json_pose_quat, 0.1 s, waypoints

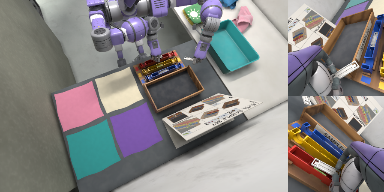R 441 81 70, 3 -11 -99, 99 11 2, 6, tips 17 32 107, 18 60 109, 6 45 64, -10 42 58. L 549 307 111, 2 3 -100, -85 53 0, 6, tips 18 -32 107, 18 -60 108, 7 -45 64, -10 -42 58. Base. Camera 938 -177 933, -29 13 -95, 30 95 4
{"right": {"position": [0.441, 0.081, 0.070], "rotation": [0.049, 0.668, 0.742, -0.029], "gripper": 0.006, "thumb": [0.017, 0.032, 0.107], "index": [0.018, 0.060, 0.109], "middle": [0.006, 0.045, 0.064], "ring": [-0.010, 0.042, 0.058]}, "left": {"position": [0.549, 0.307, 0.111], "rotation": [0.016, -0.483, 0.876, 0.007], "gripper": 0.006, "thumb": [0.018, -0.032, 0.107], "index": [0.018, -0.060, 0.108], "middle": [0.007, -0.045, 0.064], "ring": [-0.010, -0.042, 0.058]}, "base": [0.000, 0.000, 0.000]}

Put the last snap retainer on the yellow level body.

{"right": {"rotation": [0.046, 0.672, 0.739, -0.026], "gripper": 0.000, "thumb": [0.017, 0.035, 0.105], "index": [0.019, 0.056, 0.106], "middle": [0.007, 0.045, 0.064], "ring": [-0.010, 0.041, 0.058]}, "left": {"position": [0.518, 0.272, 0.107], "rotation": [0.015, -0.477, 0.879, 0.007], "gripper": 0.000, "thumb": [0.018, -0.035, 0.105], "index": [0.018, -0.056, 0.107], "ring": [-0.010, -0.041, 0.059]}, "base": [0.000, 0.000, 0.001]}
